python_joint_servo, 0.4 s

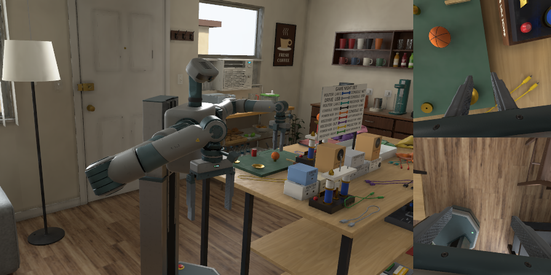R joints 110 104 -82 130 104 -113 68, 285 -543 234, 0 0 -100, -63 -78 0, 128. L joints 92 94 -87 113 -87 95 -105, 401 587 146, 0 -1 -100, 82 -57 1, 38. Torso joints 656. Base. Camera 535 -1494 712, -26 93 -24, 96 28 3
right.servo_j([1.913, 1.816, -1.433, 2.275, 1.819, -1.979, 1.184])
right.gripper.move(0.128)
left.servo_j([1.612, 1.644, -1.513, 1.977, -1.526, 1.655, -1.839])
left.gripper.move(0.038)
torso.move(0.656)
base.move(0.000, 0.000, 0.000)

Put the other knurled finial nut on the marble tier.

right.servo_j([1.914, 1.812, -1.429, 2.272, 1.822, -1.983, 1.187])
left.servo_j([1.559, 1.702, -1.530, 1.629, -1.564, 1.601, -1.887])
torso.move(0.655)
